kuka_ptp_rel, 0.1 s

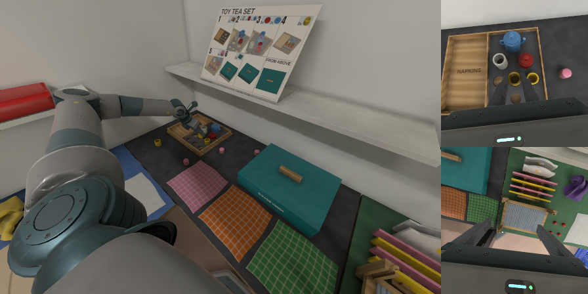R joints 141 61 -109 125 -56 98 -119, 410 -322 1148, 0 0 -100, 0 -100 0, 128. L joints 99 79 -118 94 -101 41 20, 626 607 830, 51 -1 -86, -1 -100 0, 35. Torso joints 653. Base. Head 38 42. Camera 120 53 1385, 58 46 -67, 62 -79 0

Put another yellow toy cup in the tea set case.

L: PTP_REL {A1 -0.09, A2 -0.01, A3 0.04, A4 -0.02, A5 -0.03, A6 -0.06, A7 0.03}
L: GRIP(30.5)
